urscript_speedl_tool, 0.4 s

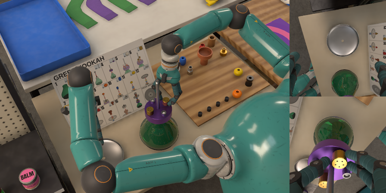R 26 1018 847, -10 97 -21, 89 0 -46, 27, tips 0 -22 146, 12 21 146, -12 22 147. L -228 958 690, -1 100 0, -31 -1 95, 126, tips 0 75 145, 12 -74 147, -12 -74 147. Base. Camera 1231, -4 76 65, 100 5 0

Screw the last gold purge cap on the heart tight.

speedl(in_tool([-0.003, -0.003, 0.001, -0.32, 0.00, -1.30]), a=5) # right
rq_move(200) # right
set_thumb([0.000, -0.003, 0.000]) # right
set_index([0.000, 0.004, 0.000]) # right
set_middle([0.000, 0.000, 0.000]) # right
speedl(in_tool([0.000, 0.000, 0.000, 0.00, 0.00, 0.00]), a=5) # left
rq_move(0) # left
set_thumb([0.000, 0.000, 0.000]) # left
set_index([0.000, 0.000, 0.000]) # left
set_middle([0.000, 0.000, 0.000]) # left
set_base([0.000, 0.000, 0.000])
